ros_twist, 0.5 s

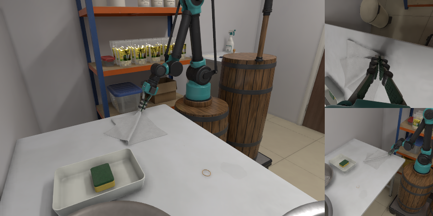R 632 -55 32, 49 -1 -87, -87 2 -49, 2. Camera 1024 942 498, -44 -81 -40, -87 49 -3

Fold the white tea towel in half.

twist: {linear: {x: 0.001, y: 0.000, z: -0.004}, angular: {x: -0.01, y: -0.01, z: 0.00}}
gripper: {position: 0.005}
